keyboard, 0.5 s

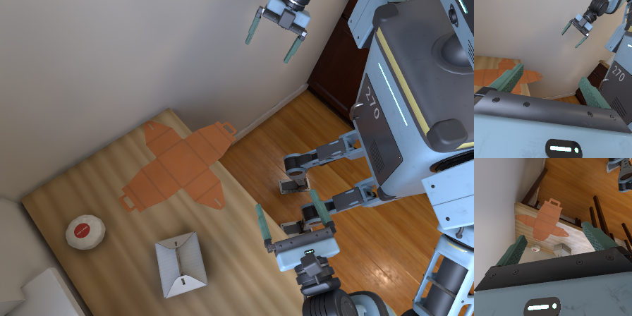R 146 523 581, -30 91 -29, 94 24 -23, 110. L 163 524 143, -24 14 96, 96 -13 26, 110. Base. Camera 819, 10 90 42, 99 -11 0

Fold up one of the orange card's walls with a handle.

B 76 65 -8.4
